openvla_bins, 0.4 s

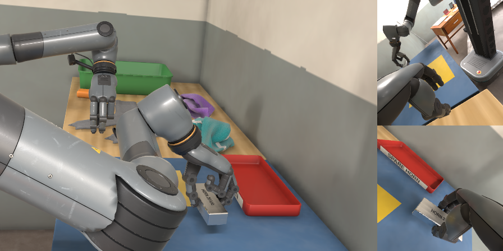R 34 149 944, -10 95 31, 96 1 28, 34, tips 16 25 123, 26 75 125, 6 76 124, -13 42 57. L -245 -3 1257, -10 95 29, -22 -31 93, 44, tips 17 -17 123, 26 -77 124, 6 -77 124, -13 -40 67. Camera 494, 10 -95 -30

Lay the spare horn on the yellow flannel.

78 110 175 128 132 130 51 128 128 128 128 128 128 128 128 128 128 128 128 128 128 128 128 128 128 116 128 128 128 128 128 128 128 128 128 128 128 128
